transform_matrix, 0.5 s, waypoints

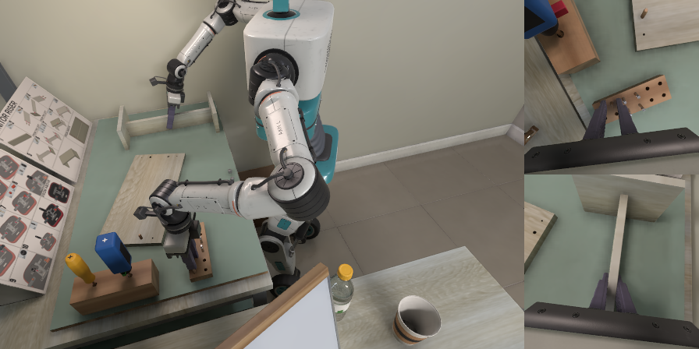R 596 -104 799, 30 17 -94, 50 -87 0, 16. L 210 506 810, 0 0 -100, 25 -97 0, 23. Base. Camera -105 863 1534, 20 -69 -69, -97 -25 -4
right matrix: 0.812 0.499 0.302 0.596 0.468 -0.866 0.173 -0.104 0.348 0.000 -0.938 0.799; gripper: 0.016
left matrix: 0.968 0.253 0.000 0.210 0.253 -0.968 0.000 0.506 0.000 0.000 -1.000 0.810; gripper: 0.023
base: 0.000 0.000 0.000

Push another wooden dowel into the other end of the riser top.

right matrix: 0.814 0.499 0.297 0.596 0.466 -0.867 0.177 -0.104 0.346 -0.006 -0.938 0.798; gripper: 0.000
left matrix: 0.967 0.253 0.000 0.211 0.253 -0.967 0.000 0.506 0.000 0.000 -1.000 0.810; gripper: 0.000
